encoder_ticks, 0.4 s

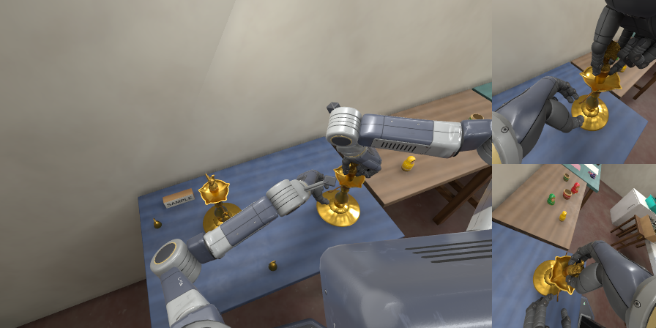R joints 37 104 -92 96 85 -110 150, 473 -223 218, 9 13 -99, -5 -99 -14, 18, tips 15 31 124, 24 65 125, 5 63 125, -10 43 56, -22 42 51. L joints 15 58 -77 98 38 -60 76, 458 -144 151, -14 -56 -82, -97 24 0, 36, tips 15 -21 124, 24 -72 125, 6 -72 125, -10 -40 66, -21 -39 60. Torso joints 546. Base. Camera 67 128 842, 63 -7 -77, -21 -97 -8
2470,3232,1002,3140,3018,797,3759,18,15,31,124,24,65,125,5,63,125,-10,43,56,-22,42,51,2215,2705,1176,3160,2484,1366,2908,36,15,-21,124,24,-72,125,6,-72,125,-10,-40,66,-21,-39,60,546,0,0,2048

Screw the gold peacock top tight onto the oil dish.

2492,3227,1019,3169,2985,813,3679,22,15,28,124,23,67,125,6,66,125,-10,42,56,-21,41,52,2211,2703,1174,3172,2471,1353,2920,36,15,-21,124,24,-72,125,6,-72,125,-10,-41,66,-21,-39,60,545,0,0,2048
